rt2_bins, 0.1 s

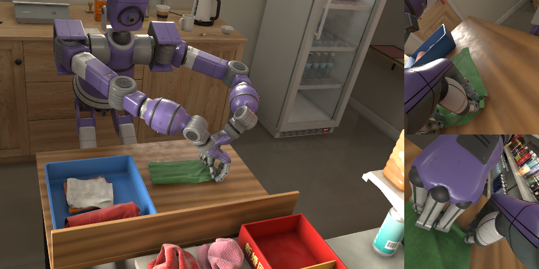R 588 253 18, 12 -2 -99, 18 98 0, 0, tips 15 40 125, 19 53 126, 4 49 126, -13 47 122. L 495 261 17, 6 -7 -100, 6 100 -6, 2, tips 15 -35 126, 21 -51 126, 4 -54 126, -12 -54 122. Base. Camera 1634 -404 927, -75 41 -52, 39 91 16

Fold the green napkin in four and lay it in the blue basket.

0 128 128 128 128 128 128 255 128 128 128 128 128 128 128 128 128 128 128 128 127 127 127 126 127 128 255 128 127 128 128 128 128 128 129 129 128 129 128 128 128 128
